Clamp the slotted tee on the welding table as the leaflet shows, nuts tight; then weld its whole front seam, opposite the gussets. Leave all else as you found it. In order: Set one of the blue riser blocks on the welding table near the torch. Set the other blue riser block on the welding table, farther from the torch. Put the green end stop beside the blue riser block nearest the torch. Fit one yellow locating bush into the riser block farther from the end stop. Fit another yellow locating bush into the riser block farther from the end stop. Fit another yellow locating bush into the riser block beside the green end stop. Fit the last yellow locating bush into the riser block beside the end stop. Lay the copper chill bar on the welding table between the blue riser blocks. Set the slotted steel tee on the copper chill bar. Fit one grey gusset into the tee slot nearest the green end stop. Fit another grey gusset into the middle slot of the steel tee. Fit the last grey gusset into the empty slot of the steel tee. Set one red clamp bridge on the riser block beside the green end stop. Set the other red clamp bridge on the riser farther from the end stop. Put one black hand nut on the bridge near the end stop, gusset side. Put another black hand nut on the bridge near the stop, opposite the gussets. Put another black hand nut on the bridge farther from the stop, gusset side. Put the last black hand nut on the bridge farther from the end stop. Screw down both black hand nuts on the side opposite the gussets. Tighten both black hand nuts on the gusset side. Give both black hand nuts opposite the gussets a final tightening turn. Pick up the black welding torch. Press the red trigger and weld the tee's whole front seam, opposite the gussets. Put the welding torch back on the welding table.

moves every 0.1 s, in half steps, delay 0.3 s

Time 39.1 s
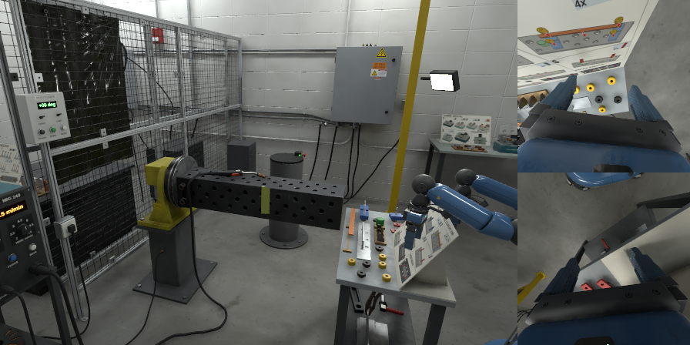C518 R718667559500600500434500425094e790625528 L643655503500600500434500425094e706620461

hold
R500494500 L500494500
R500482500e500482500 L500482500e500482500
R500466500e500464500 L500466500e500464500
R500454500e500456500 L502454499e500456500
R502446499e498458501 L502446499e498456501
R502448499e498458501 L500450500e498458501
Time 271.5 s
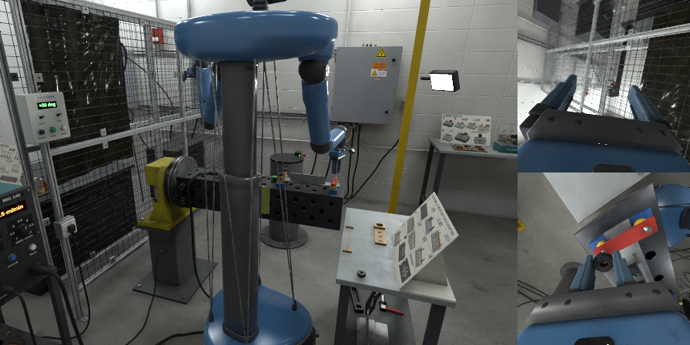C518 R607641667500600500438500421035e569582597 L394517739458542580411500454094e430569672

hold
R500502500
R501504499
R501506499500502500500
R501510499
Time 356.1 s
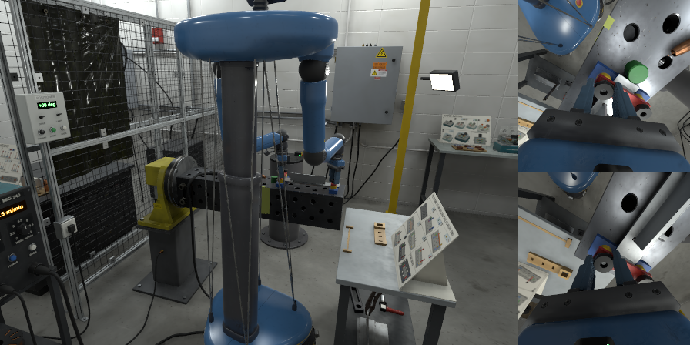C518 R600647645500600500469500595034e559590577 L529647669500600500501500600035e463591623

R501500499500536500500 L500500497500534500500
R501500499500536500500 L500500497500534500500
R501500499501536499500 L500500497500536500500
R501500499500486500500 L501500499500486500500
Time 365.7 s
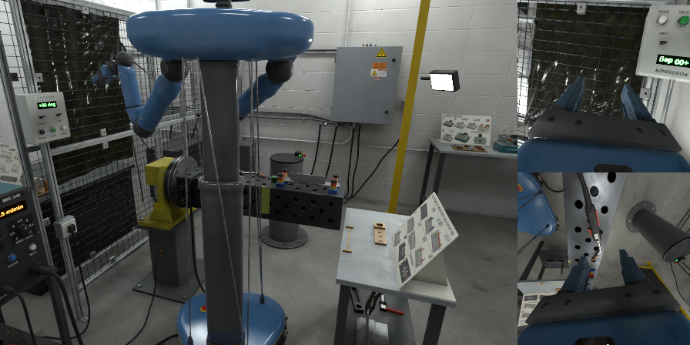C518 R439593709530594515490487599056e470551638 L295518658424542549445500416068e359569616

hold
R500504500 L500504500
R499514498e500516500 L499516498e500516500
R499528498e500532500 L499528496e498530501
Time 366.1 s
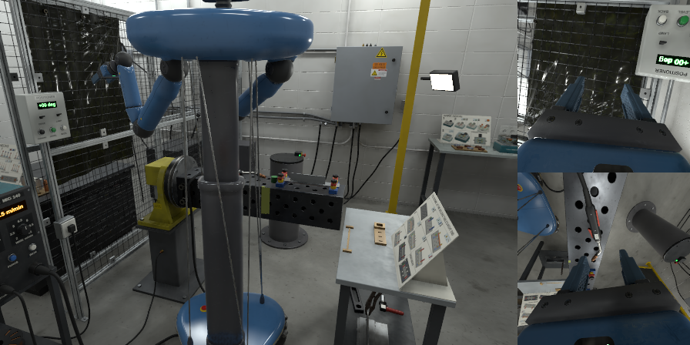C518 R439593709530594515490487599056e470551638 L295518658424542549445500416068e359569616

R499538498e500540500 L499538498e498540501
R500546500e500542500 L501546502e503544497
R501552502e500544500 L501552502e509550496
R500548500e500542500 L500546500e503546497
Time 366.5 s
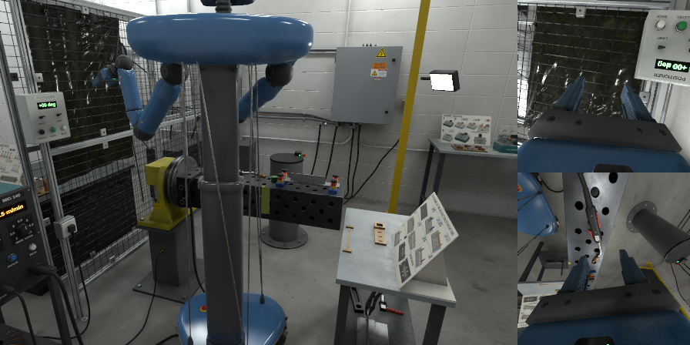C518 R439597709530594515490487599056e470554638 L295521657424542550445500416068e359573616

R500540500e500542500 L501540498e500542500
R499538498e500542500 L501540498e498540501
R499540498e500542500 L500540500e500542500
R500540500e500540500 L500540500e500540500
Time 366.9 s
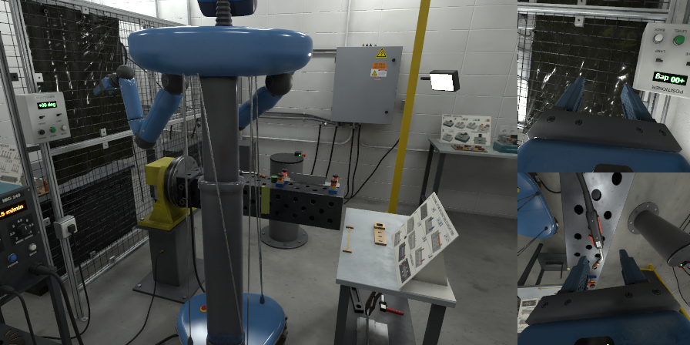C518 R439608709530594515490487599056e470564638 L295533658424542549445500416068e360583615

R500540500e500540500 L500540500e500540500
R502540499e500542500 L500542500e500542500
R502540499e500542500 L500540500e498540501
R500540500e500540500 L502540499e500540500
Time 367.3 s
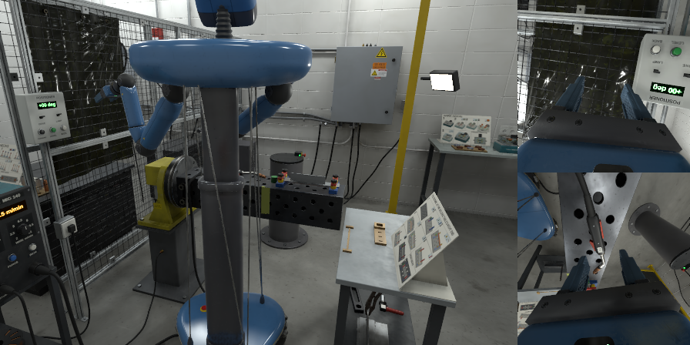C518 R439617709530594515490487599056e470573638 L295542658424542550445500416068e360592615

R500540500e500540500 L502540499e500540500
R500540500e500540500 L499540498e500540500
R500540500e500540500 L499538498e498540501
R500534500e500540500 L500534500e497536503
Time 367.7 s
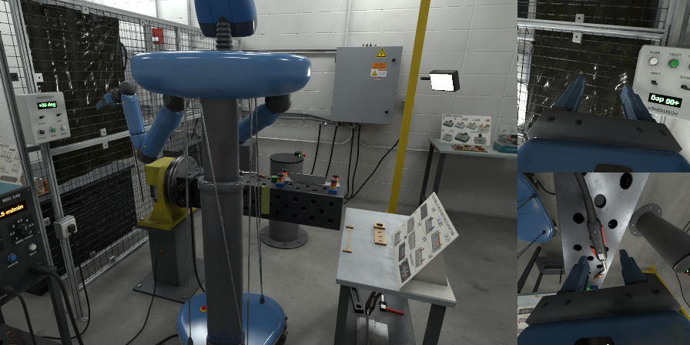C518 R439627709530594515490487599056e470582638 L295551658424542550445500416068e360601615

R500526500e500538500 L500526500e491530506
R500516500e500526500 L500516500e491520506
hold
hold
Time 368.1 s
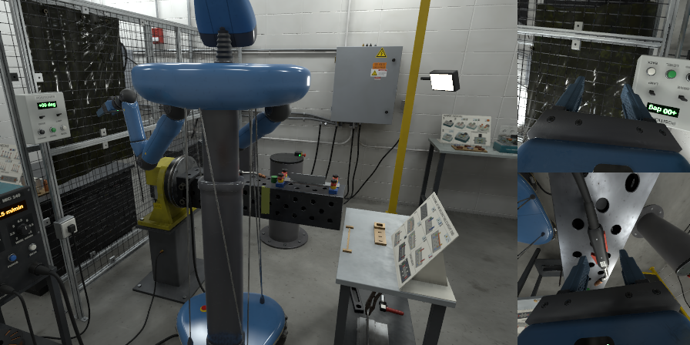C518 R439635709530594515490487599056e470591638 L295560658424542549445500416068e360610615

R501500498
hold
hold
R502498499
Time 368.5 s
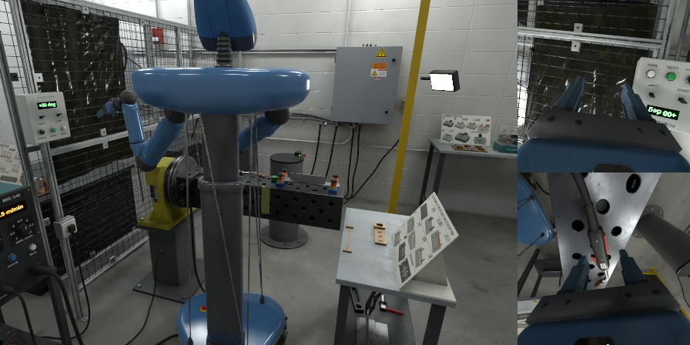C518 R439636709530594515490487599056e470594638 L295561658424542549445500416068e359612616

hold
R505512497
R507528496
R505536497
R502534499
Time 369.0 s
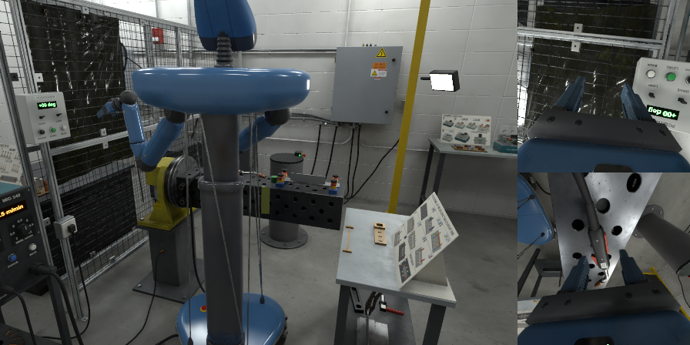C518 R439636709530594515490487599056e470594638 L295561658424542549445500416068e359612616

R502522499
hold
hold
hold
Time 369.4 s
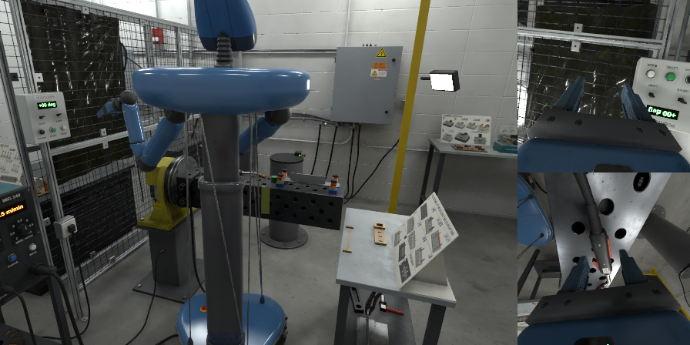C518 R440643709530594515490487599056e471597637 L295561658424542549445500416068e359612616

hold
R504524501500502500500
R507548502501504502500
R504556501
R501550502
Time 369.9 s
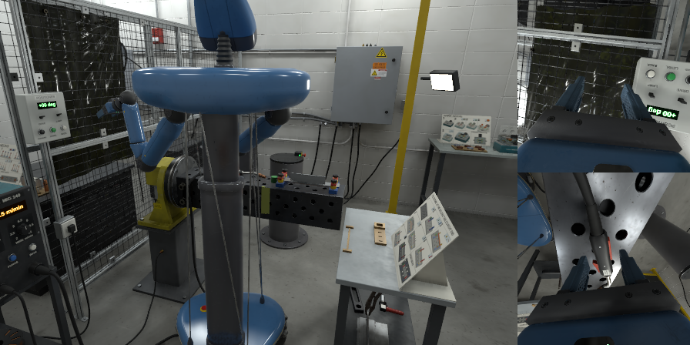C518 R441644709530594515490487599056e472597637 L295561658424542549445500416068e359612616

R500540500500500500500
R500528500
R500514500
hold
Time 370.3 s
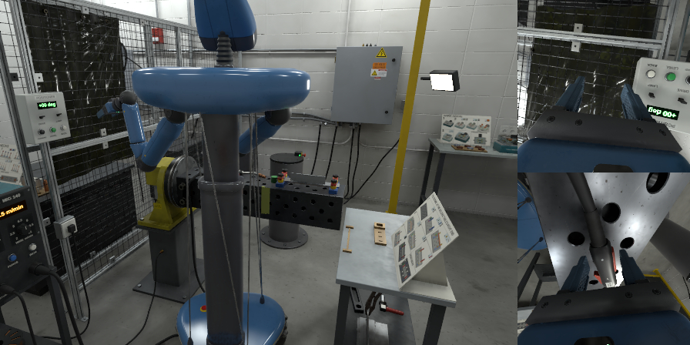C518 R441655709530594514492487599056e472598637 L295561658424542549445500416068e359612616

hold
R499500498500500500460
R499500498500500500460
R500500500500500500460
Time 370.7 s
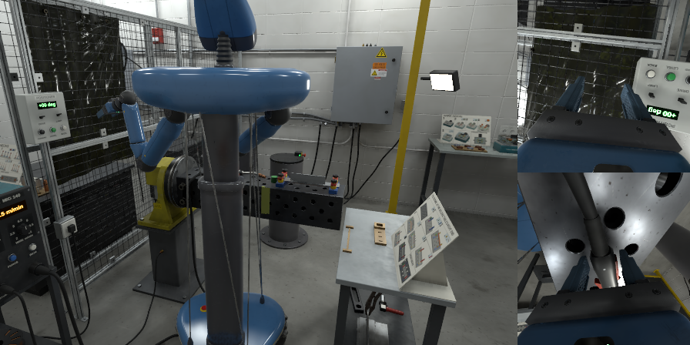C518 R441659709530594514492487599056e472597637 L295561658424542549445500416068e359612616

hold
R500498500500500500460
R502498499500500500490
R500498500500500500490
R500498500500500500490
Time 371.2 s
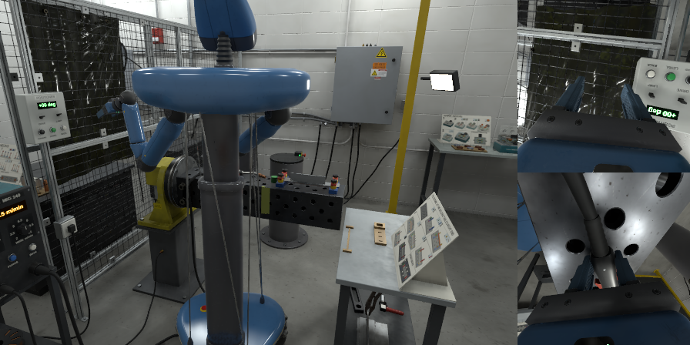C518 R441659709530594514492487599039e472597637 L295561658424542549445500416068e359612616

hold
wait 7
R500478500
R500458500
R502438499
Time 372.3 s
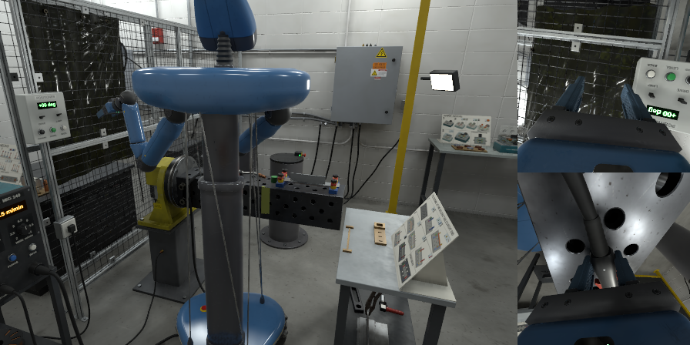C518 R441659709530594514492488599039e472597637 L295561658424542549445500416068e359612616

R499422498
R498416499
R498420499
R499430498
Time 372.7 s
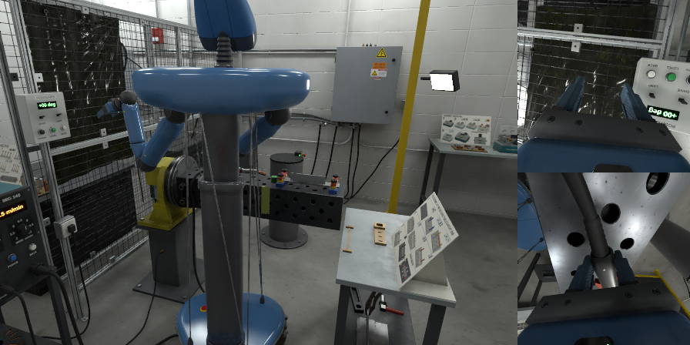C518 R441654709529595514492488599039e473598637 L295561658424542549445500416068e359612616

R499440498
R499462498
hold
hold
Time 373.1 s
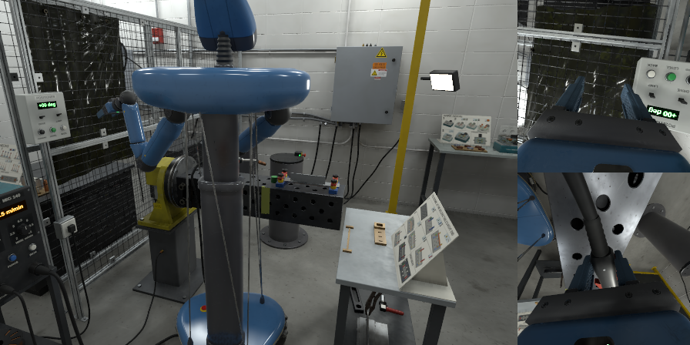C518 R441636709530594514492487599039e472596638 L295561658424542549445500416068e359612616

hold
hold
hold
R501492498
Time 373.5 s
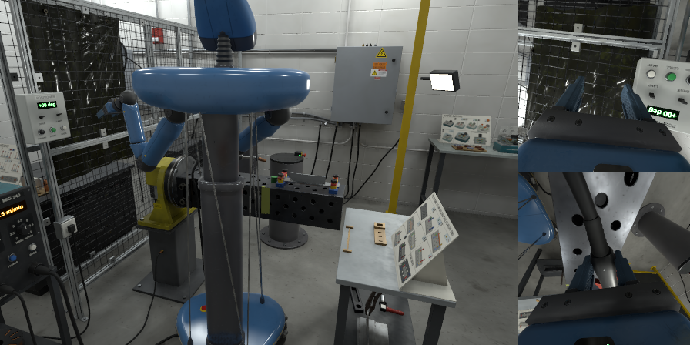C518 R441632709529594514492487599039e471595638 L295561658424542549445500416068e359612616

hold
hold
hold
B497499499
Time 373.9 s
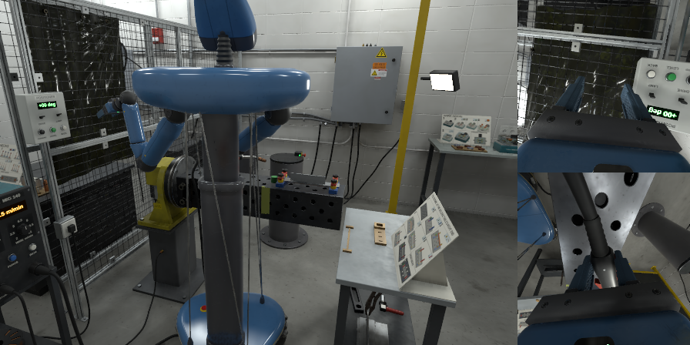C518 R441632709530594514492487599039e471595638 L295561658424542549445500416068e359612616

B489495493
B478489486
B468484479
B459480474
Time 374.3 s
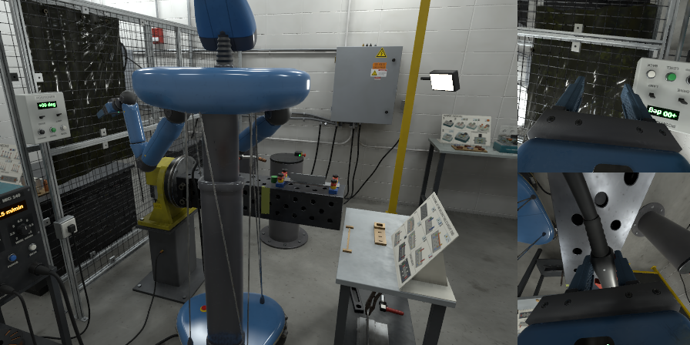C518 R442632709530594514492487599039e471595638 L295561658424543549445500416068e359612615

B451477469
B445474465
R498492494 B443473463
B443474463
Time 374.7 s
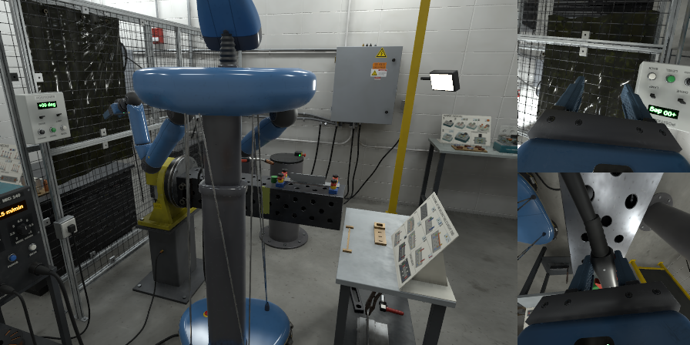C518 R456633697530594512498488599039e482595624 L306561655427543554440500420068e368612608

B445475465
B450477468
B457480472
L498502501 B466484477
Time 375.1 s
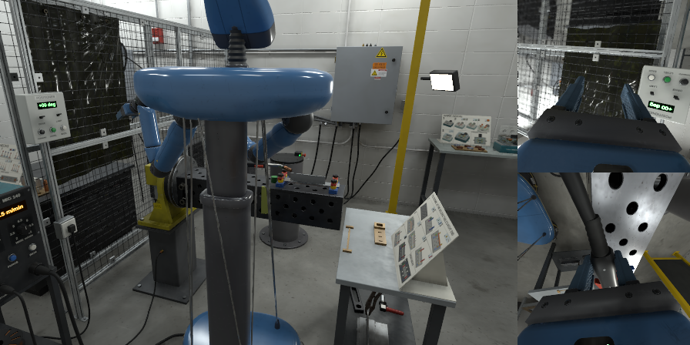C518 R478632674531595510508487599039e498595596 L325561646433542561433500426068e384612593

B476488484
B488493491
hold
hold
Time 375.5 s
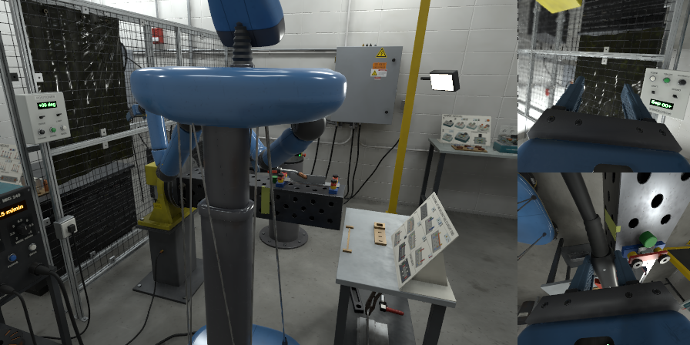C518 R498632648532595507518487598039e509595573 L344560635439542567426500433068e395612580

hold
R498492497499500498500
R500490493
hold
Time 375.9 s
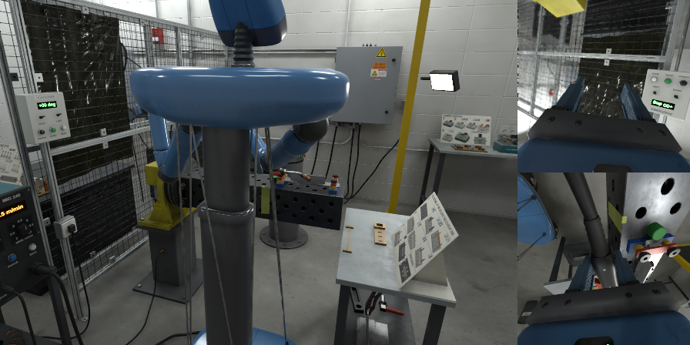C518 R501632644532595506519487597039e511595569 L346561635440542568425500434068e397612577

hold
hold
hold
hold
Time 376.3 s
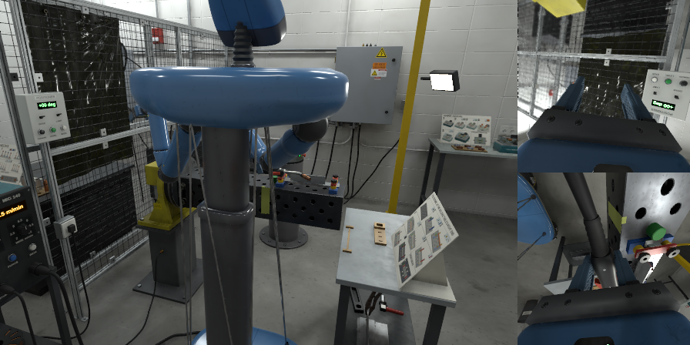C518 R501632645533594506519487597039e511595569 L346561635440542568425500434068e397612577

hold
hold
hold
hold
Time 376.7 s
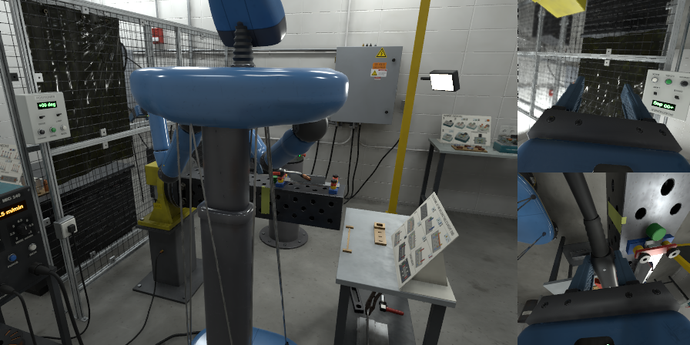C518 R501633645533594506519487597039e511595569 L346561636440543568425500434068e397612577

hold
hold
hold
hold
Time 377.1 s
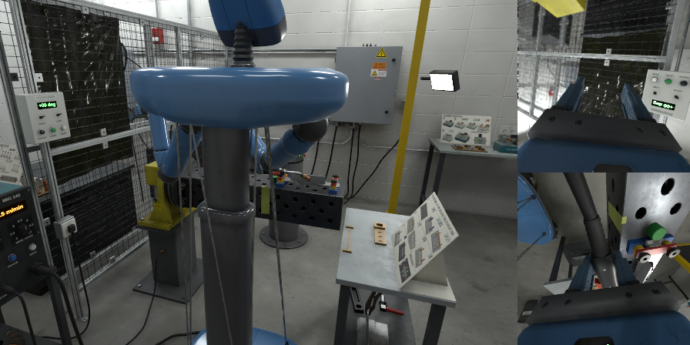C518 R501632645533594506519487597039e511595569 L346561635440542568425500434068e397612577

hold
hold
hold
hold
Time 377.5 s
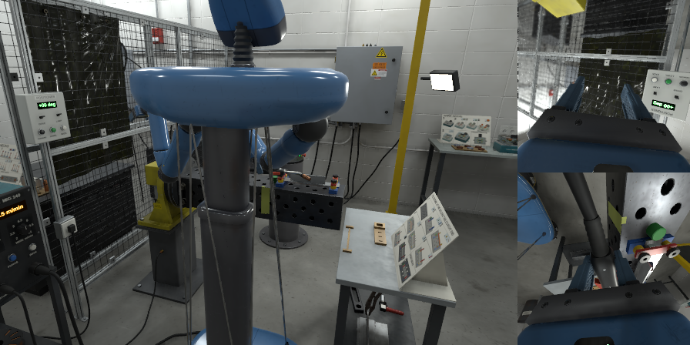C518 R501632645533594506519487597039e511595569 L346561635440542568425500434068e397612577

hold
hold
hold
hold
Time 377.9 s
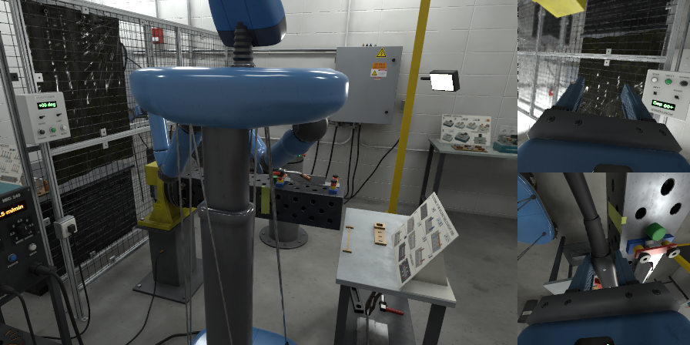C518 R501632645533594506519487597039e511595569 L346561635440542568425500434068e397612577

hold
hold
hold
R501492497501498502500 L504498495
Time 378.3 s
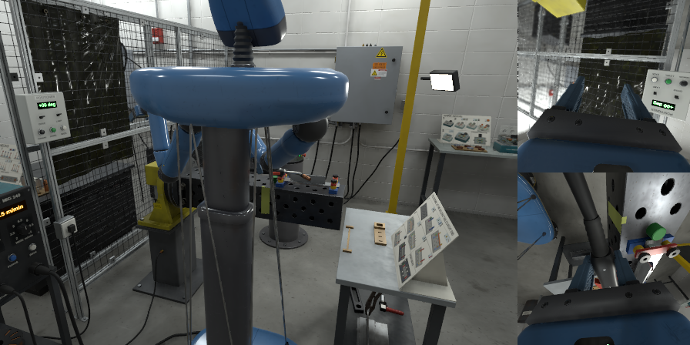C518 R501632645533594506519487597039e511595569 L346561635440542568425500434068e397612577

R508490490509490511500 L531504486501504497500
R518492480517480520500 L563510482500510496500
R528506456515470526500 L591520493500520493500
R533522434509464527500 L608530511499526491500
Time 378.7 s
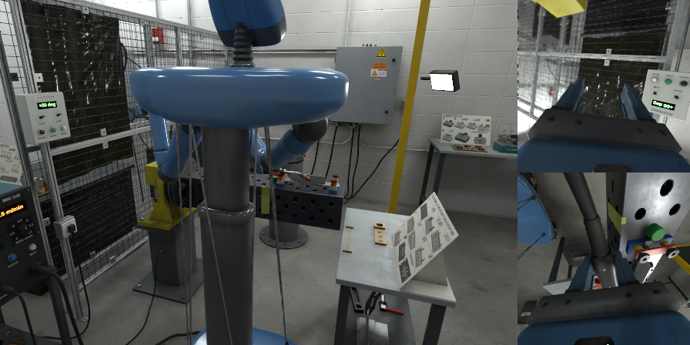C518 R501632645531595508518486597039e511595569 L347561635441543568424500434068e397612577

R531526422506462526500 L616538527497530488500
R524522419502462524500 L615540539495534484500
R518518415501462522500 L613540543494536482500
R512514414504460523500 L612538546494536482500
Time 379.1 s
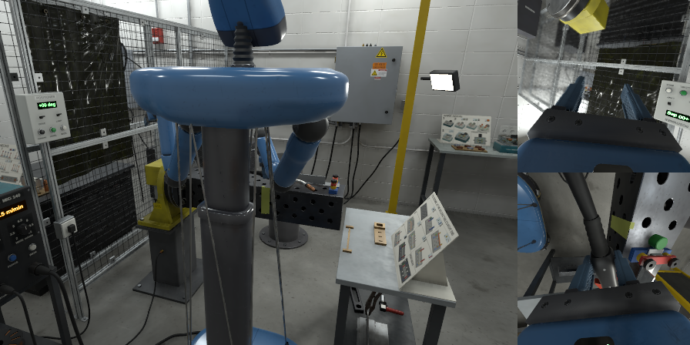C518 R507636634507597523498477597039e521613555 L368567636455546576415504447068e404617576

R506506415511458523500 L614538545494536482500
R499498419518456527500 L615538542494536482500
R492486426525456527500 L615536539493536481500
R485474435531460528500 L615536539491534480500
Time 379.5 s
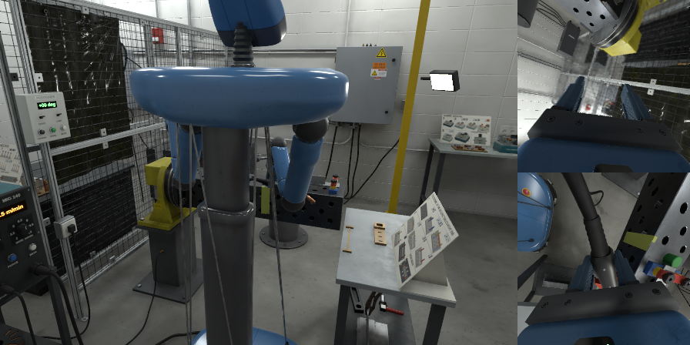C518 R511641616481595525473470591039e532626536 L393576646482553583406514470068e413620576

R480464442536464530500 L616538536490534478500
R479456448539466531500 L617538534490534478500
R479448457543472530500 L617536529490532478500
R483444466544478532500 L619536525487530478500
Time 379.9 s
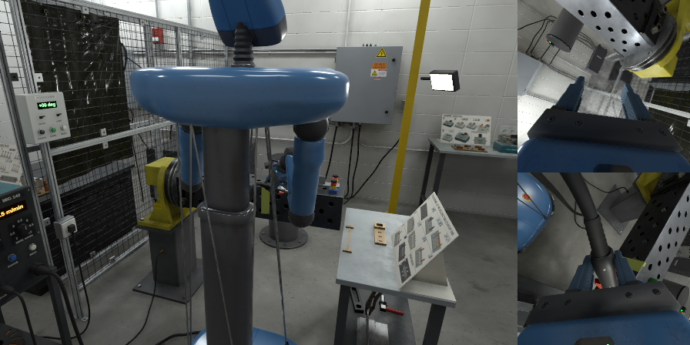C518 R509638601452581534455444569039e538633516 L419584655511559580404526494068e421622576

R489442481546486536500 L622536522487530478500
R500446500546494536500 L619536518487528478500
R520466526543504535500 L619538514484528477500
R534490547540512532500 L618536512481526476500
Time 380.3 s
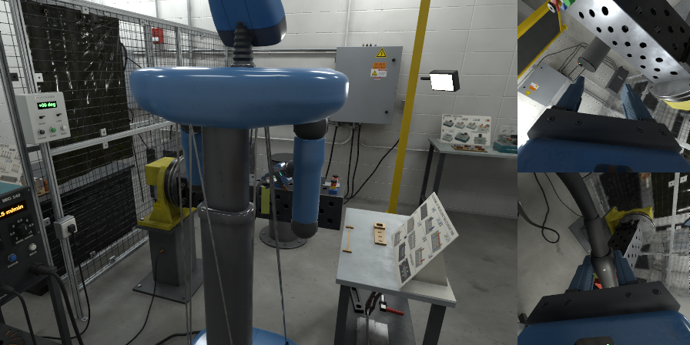C518 R504628593428552545461415535039e539635498 L445593661538562569410542513068e428623577

R541520555526518524500 L618536508479524475500
R538538554512518516500 L619536505479524475500
R528540539503510510500 L618536503479520475500
R514532524500506504500 L618536500477518476500
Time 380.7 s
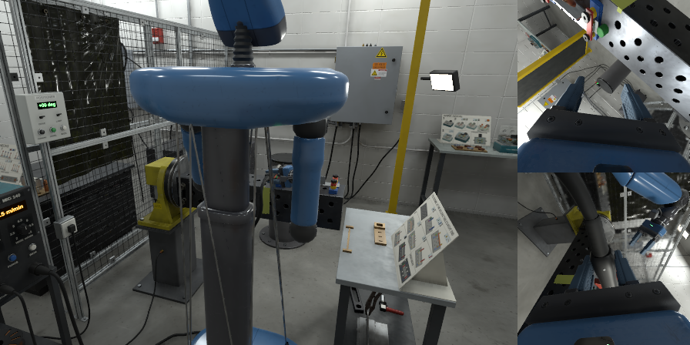C518 R509623600421516560484401505039e536634490 L471601664561561551422559523068e435623578

R505516509 L616538497474516476500
R499502498 L612538497472514477500
L611540500471512478500
L610544503470508480500
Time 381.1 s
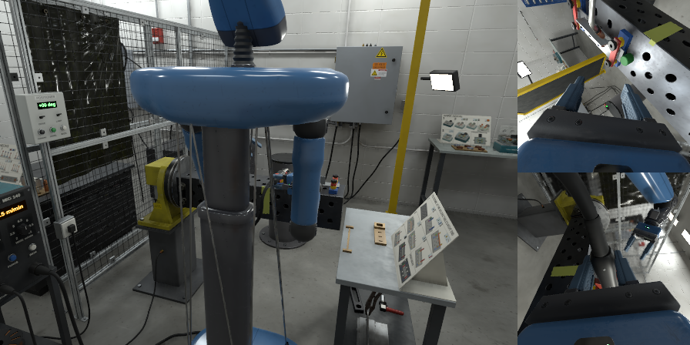C518 R514631608426510567490401504039e537634492 L494608665576556533436573523068e442621580

R499494498501498502500 L601546510471502482500
L589548518470498485500
L567542523475494489500
L542534524483492494500
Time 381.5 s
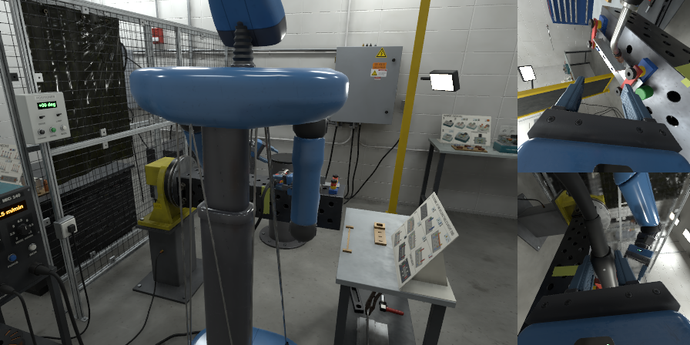C518 R514632608426511567490401504039e537634492 L521619665587547512452587508068e449618584

L519518517
hold
L498498501
R501496497
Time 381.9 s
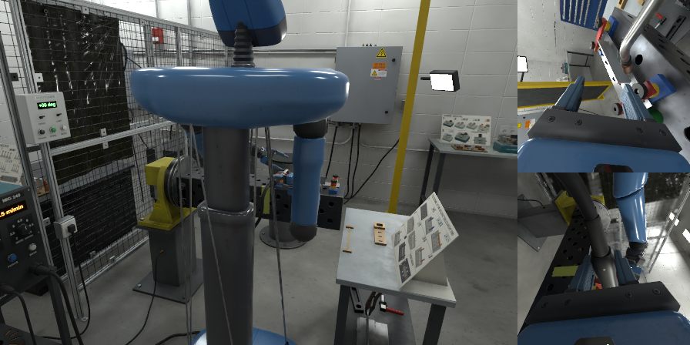C518 R514632608426510566490401504039e537635492 L535628669590542507458590492068e455612589

hold
hold
L499498498
R502494499
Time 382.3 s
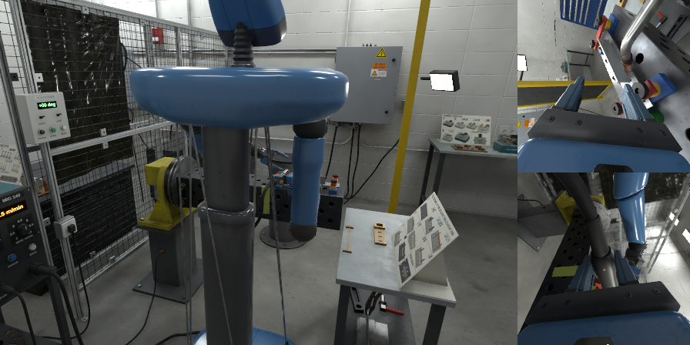C518 R514632608426510566490401504039e537634492 L535628670590542508458590492068e456612590

hold
hold
hold
R497500502 L481500476500500493500
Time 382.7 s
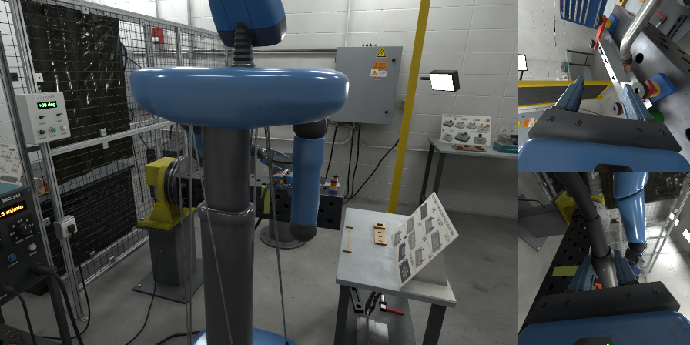C518 R515632608426510566490401504039e537635492 L535628670590542508458590492068e456612590

R495506507502500503500 L462502450501500486500
R493506508 L451504436502498483500
R493504508504500502500 L450504430502498480500
R495504507 L448506426503500477500
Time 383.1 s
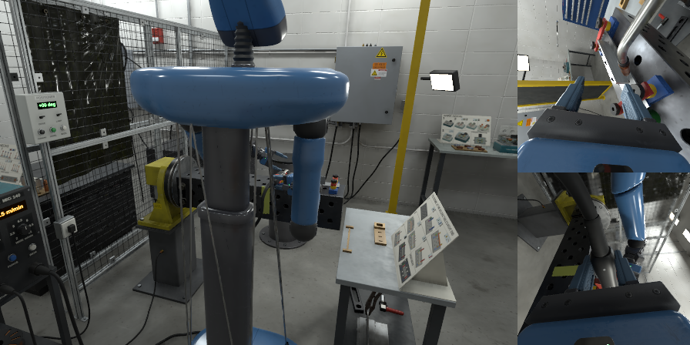C518 R514633609426510566490401504039e537635492 L532629667592539508461592492068e455614588

R496502505 L452508426502500476500
R498502504502500503500 L456512424502500476500
R499500503 L459514422503500473500
L465514421503500470500
